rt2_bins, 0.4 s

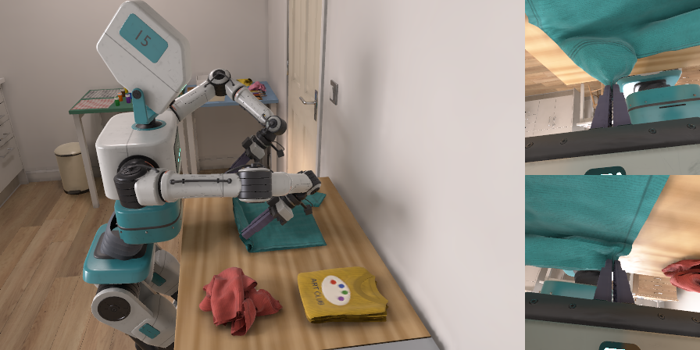R 342 -111 55, -77 1 -64, -1 -100 0, 4. L 305 170 132, -70 1 -71, -2 -100 0, 4. Base. Camera 253 -1233 795, 11 90 -43, 99 -14 -2

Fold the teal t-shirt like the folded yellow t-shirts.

0 130 128 127 127 129 128 255 136 129 126 128 128 128 255 128 128 128
